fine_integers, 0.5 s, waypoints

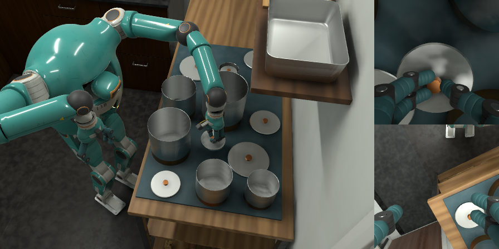R 353 -258 1114, 0 0 -100, 0 100 0, 82, tips 0 -50 146, 12 49 147, -12 49 147. L 590 112 938, 0 0 -100, -90 43 0, 7, tips 0 12 145, 12 -10 146, -12 -13 146. Base. Camera 936 -615 2051, -33 51 -79, 84 54 0
35263,-25797,111416,9,31386,-55,8227,0,-5031,14553,1152,4906,14685,-1151,4907,14685,59012,11229,93812,-16779,26519,51,687,0,1246,14460,1151,-995,14613,-1152,-1306,14639,0,0,0

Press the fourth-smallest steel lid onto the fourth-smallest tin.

35259,-25799,111396,11,31389,-59,8276,0,-5092,14565,1152,4944,14683,-1152,4945,14683,58010,15087,108693,-16727,26580,71,0,0,-633,13483,1152,492,13961,-1151,400,13930,-2,19,1
